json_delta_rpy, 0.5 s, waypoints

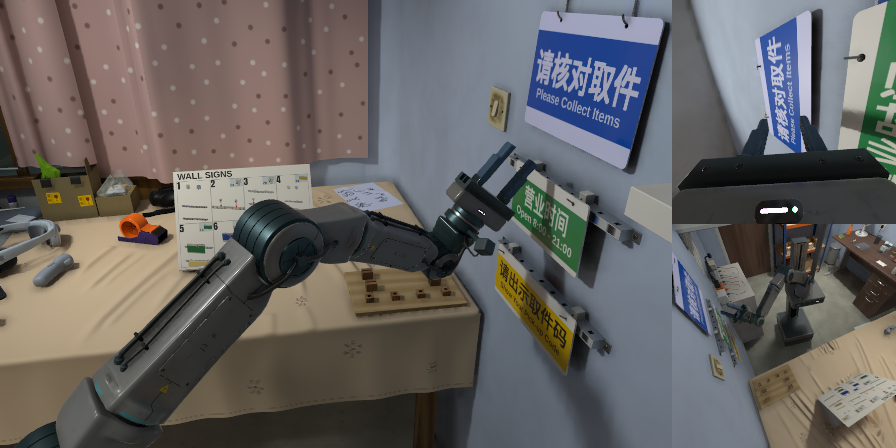R 493 -623 497, 11 -61 78, 14 -77 -62, 45. Base. Camera -312 -356 763, 90 5 -43, 4 -100 -3

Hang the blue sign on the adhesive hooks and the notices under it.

{"arm": {"position": {"x": -9.7, "y": 55.4, "z": -14.5}, "rotation": {"roll": -0.2, "pitch": -0.3, "yaw": -0.4}, "grip": 0.45}}
